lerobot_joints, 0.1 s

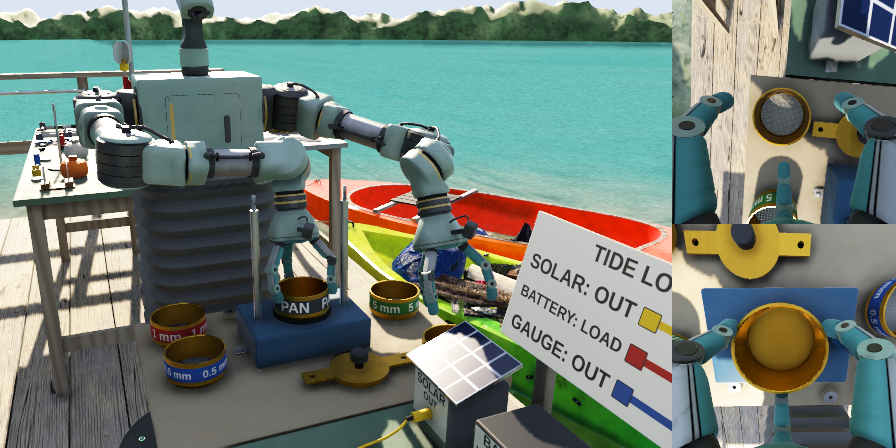R joints 87 1 -94 92 -141 105 0, 489 88 104, 24 -1 -97, -49 -86 -12, 100, tips 0 -64 147, 50 25 147, -49 24 147. L joints 74 41 -69 79 -148 97 -49, 663 308 120, 38 3 -93, 54 -82 19, 122, tips 0 70 147, 60 -35 147, -60 -34 147. Torso joints 358. Base. Camera 1502 -247 579, -88 36 -31, 38 93 0
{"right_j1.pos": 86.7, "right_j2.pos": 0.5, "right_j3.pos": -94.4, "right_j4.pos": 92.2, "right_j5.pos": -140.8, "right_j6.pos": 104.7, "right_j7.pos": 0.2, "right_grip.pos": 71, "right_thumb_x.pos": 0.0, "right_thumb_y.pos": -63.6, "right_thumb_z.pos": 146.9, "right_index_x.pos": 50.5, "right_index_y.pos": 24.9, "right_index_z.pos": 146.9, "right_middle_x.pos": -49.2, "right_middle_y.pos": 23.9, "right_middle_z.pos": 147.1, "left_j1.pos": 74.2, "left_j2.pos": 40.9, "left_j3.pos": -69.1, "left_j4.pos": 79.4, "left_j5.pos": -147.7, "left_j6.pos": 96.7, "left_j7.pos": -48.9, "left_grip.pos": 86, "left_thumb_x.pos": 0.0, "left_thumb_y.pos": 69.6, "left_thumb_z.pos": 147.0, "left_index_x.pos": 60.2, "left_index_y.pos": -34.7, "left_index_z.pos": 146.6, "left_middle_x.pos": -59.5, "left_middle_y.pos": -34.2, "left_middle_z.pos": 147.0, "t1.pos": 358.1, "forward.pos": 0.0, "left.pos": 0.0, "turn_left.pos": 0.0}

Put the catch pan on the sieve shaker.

{"right_j1.pos": 86.4, "right_j2.pos": 0.5, "right_j3.pos": -94.6, "right_j4.pos": 92.1, "right_j5.pos": -141.0, "right_j6.pos": 104.5, "right_j7.pos": 0.2, "right_grip.pos": 72, "right_thumb_x.pos": 0.0, "right_thumb_y.pos": -65.2, "right_thumb_z.pos": 146.9, "right_index_x.pos": 51.9, "right_index_y.pos": 25.4, "right_index_z.pos": 146.9, "right_middle_x.pos": -50.7, "right_middle_y.pos": 24.6, "right_middle_z.pos": 147.1, "left_j1.pos": 74.2, "left_j2.pos": 40.9, "left_j3.pos": -69.1, "left_j4.pos": 79.4, "left_j5.pos": -147.7, "left_j6.pos": 96.7, "left_j7.pos": -48.9, "left_grip.pos": 86, "left_thumb_x.pos": 0.0, "left_thumb_y.pos": 69.7, "left_thumb_z.pos": 146.9, "left_index_x.pos": 59.9, "left_index_y.pos": -34.7, "left_index_z.pos": 147.1, "left_middle_x.pos": -60.0, "left_middle_y.pos": -34.9, "left_middle_z.pos": 147.2, "t1.pos": 358.1, "forward.pos": 0.1, "left.pos": 0.1, "turn_left.pos": 0.0}
